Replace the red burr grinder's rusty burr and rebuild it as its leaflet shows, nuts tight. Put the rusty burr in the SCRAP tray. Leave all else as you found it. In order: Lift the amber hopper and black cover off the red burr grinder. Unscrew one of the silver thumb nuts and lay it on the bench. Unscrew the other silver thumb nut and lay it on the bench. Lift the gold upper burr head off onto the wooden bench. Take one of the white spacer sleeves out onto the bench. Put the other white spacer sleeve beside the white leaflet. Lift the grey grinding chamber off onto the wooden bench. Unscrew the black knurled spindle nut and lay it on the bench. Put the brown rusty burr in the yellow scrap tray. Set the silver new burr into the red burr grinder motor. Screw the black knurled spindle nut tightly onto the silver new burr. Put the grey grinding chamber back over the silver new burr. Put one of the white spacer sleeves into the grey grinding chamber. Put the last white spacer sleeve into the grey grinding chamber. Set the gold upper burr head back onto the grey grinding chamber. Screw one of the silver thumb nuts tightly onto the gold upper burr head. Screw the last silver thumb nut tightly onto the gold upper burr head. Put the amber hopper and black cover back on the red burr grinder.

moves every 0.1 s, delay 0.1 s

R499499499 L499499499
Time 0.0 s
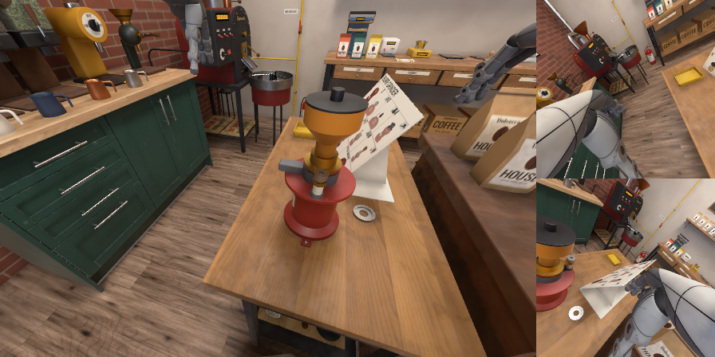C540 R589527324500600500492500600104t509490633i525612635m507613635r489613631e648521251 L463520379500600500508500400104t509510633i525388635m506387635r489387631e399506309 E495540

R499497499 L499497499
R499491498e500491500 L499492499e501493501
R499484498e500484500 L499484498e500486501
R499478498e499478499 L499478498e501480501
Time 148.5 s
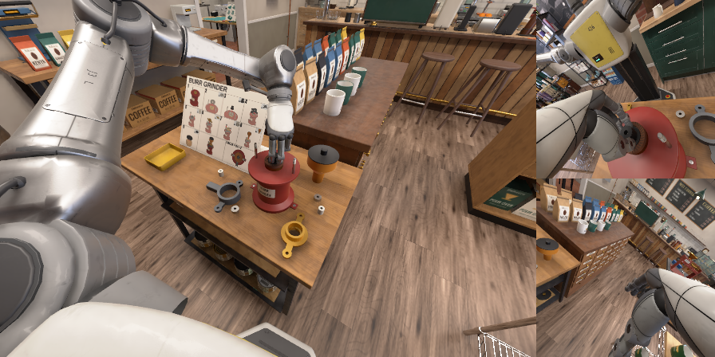C545 R625525268500600500542500591104t509490633i525612635m507613635r489613631e640519176 L505589362499600500480499598016t516465634i526432635m505434634r489454560e434515351 E525545

L498499499500442499500t502468486
L498499499500442499500t502468486
L498499499500442498500t502468486e461484475
L498499499500447498500t502468486
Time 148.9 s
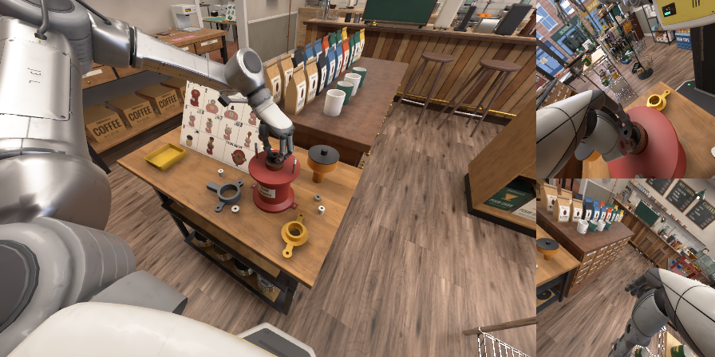C545 R625525268500600500542500591104t509490633i525612635m507613635r489613631e640519176 L505589362498600500412498548016t516465634i526432635m505434634r489454560e414512344 E525545

L499499498500458499500t502468486e483486483
L499499498500473499500t501468486
L499498499500488499500t501467486m501514494e496498496
Lt501468486
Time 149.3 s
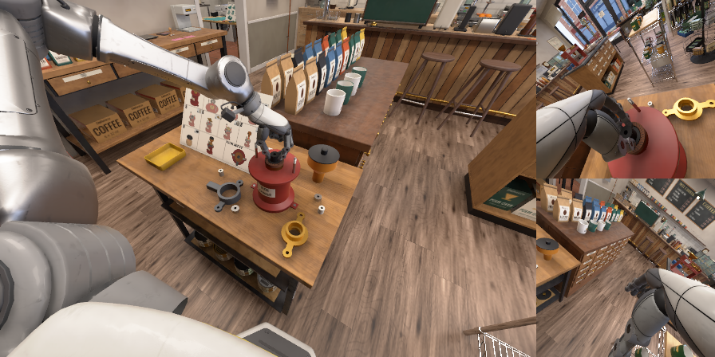C545 R625524268500600500542500591104t509490633i525612635m507613635r489613631e640519176 L504588362499600500400499496016t516465634i526432635m505434634r489454560e406505336 E525545

L499499499501499499500t501468486
Lt501468486
L499499498500500500500t501468486
Lt500483494i498509497m499508497
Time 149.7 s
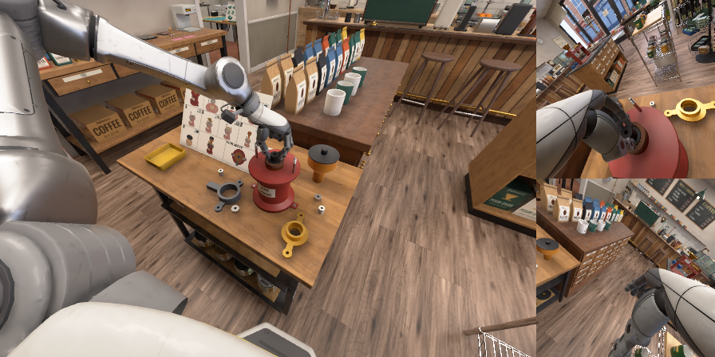C545 R625524268500600500542500591104t509490633i525612635m507613635r489613631e640519176 L504588362500600500400500494016t516465634i526432635m507433635r489454560e405505336 E525545

L500499499500501500500t500501500i500501500m500501500
Li500499500m500499500
L499499499500501500500
L499498499500508500500t500499500i500499500m500499500
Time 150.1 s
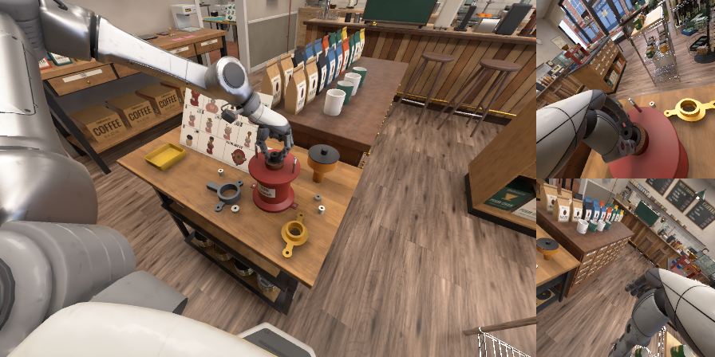C545 R625524268500600500542500591104t509490633i525612635m507613635r489613631e640519176 L505588362500600500400500496020t515468634i526431635m507432635r489454560e405505336 E525545

L499496499500520500500t500500499i500499500m500499500
L499496500500534501500t499504500i500495500m500495500
L499496500500547501500t499505500i500495500m500494500r500502505
L500497500499554500500m500495499r500501506
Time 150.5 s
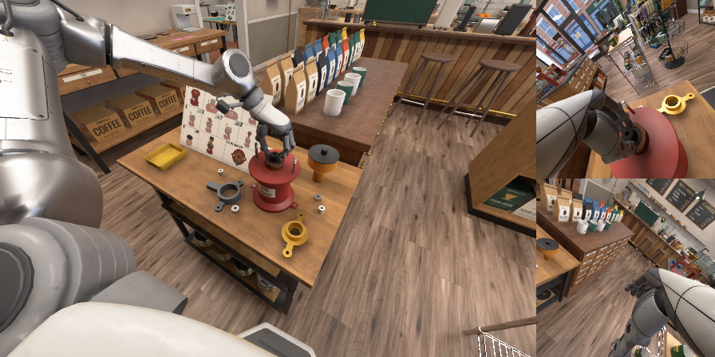C545 R625524268500600500542500591104t509490633i525612635m507613635r489613631e640519176 L505587362499600501406499534026t515470634i526428635m507428635r489454560e406510340 E525545

L501499500499557500500t500501500i500499500m500499500r500501506e544513525
L501499500500557500500i500501500r500501506
L501499500500557501500
L500500499500557502500r500501503
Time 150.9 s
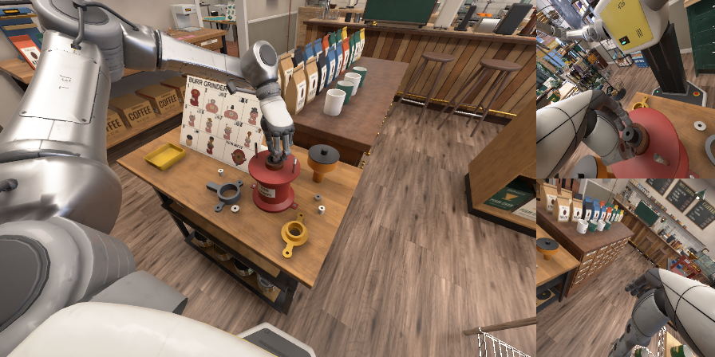C545 R625524268500600500542500591104t509490633i525612635m507613635r489613631e640519176 L505586362502600500474500597030t515472634i526426635m507426635r489456570e427518351 E525545

L500500499501558502500e553499510
L500499499501558501500r500500501
L500499499501557502500
L500499499501557502500e538484497
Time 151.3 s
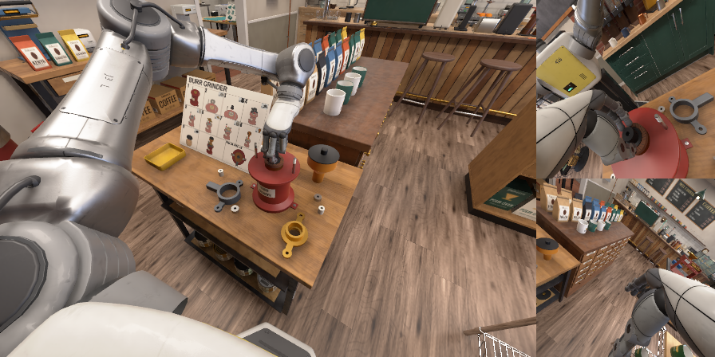C545 R625524268500600500542500591104t509490633i525612635m507613635r489613631e640519176 L505587362502600499548500588030t515472634i526426635m507426635r489456571e442517354 E525545

L500499499501557501500e535468489
L499499499502557501500e526466486
L498498499502557501500
L498498500502557501500
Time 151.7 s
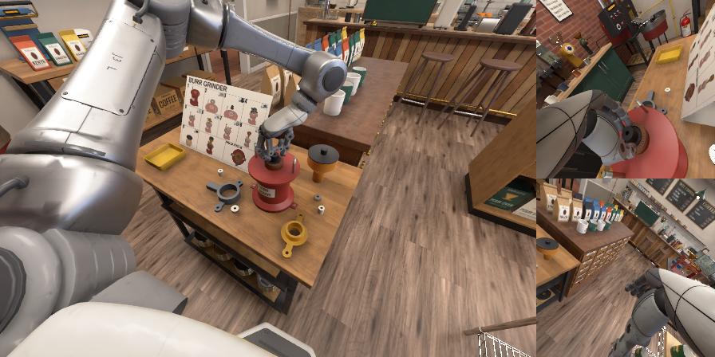C545 R625524268500600500542500591104t509490633i525612635m507613635r489613631e639519176 L505587362501600499600499510030t515472634i526426635m507426635r489456571e454505349 E525545

L498499500502557500500e492482492
L498499500501557500500
L499498499501557500500e475485492
L499499499501557499500
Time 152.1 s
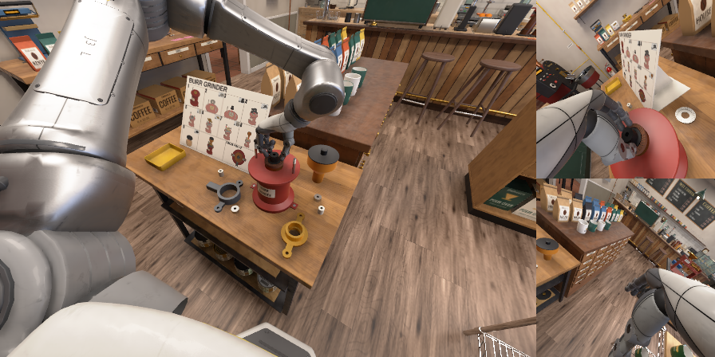C545 R625525268500600500542500591104t509490633i525612635m507613635r489613631e640519176 L505587362500600499579499439030t515472634i526426635m507426635r489456571e450500347 E525545

L498498499501558499500
L497499500501558499500
L498499500501558499500
L498499499500556499500
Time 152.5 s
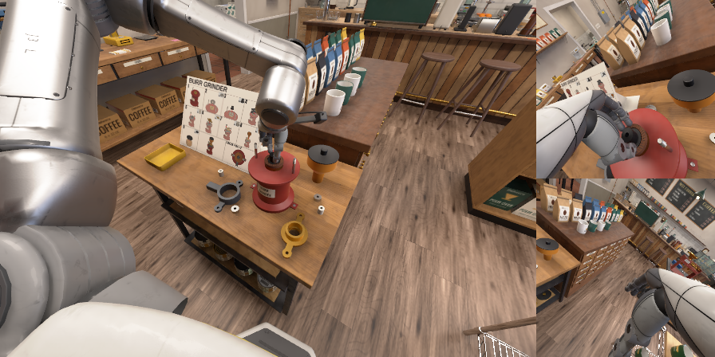C545 R625525268500600500542500591104t509490633i525612635m507613635r489613631e640519176 L505587362499600499504499400030t515472634i526426635m507426635r489456571e431498344 E525545

L498498499500556498500
L498500499500551498500
L498503500500542498500e468518491
L499504501500529497500
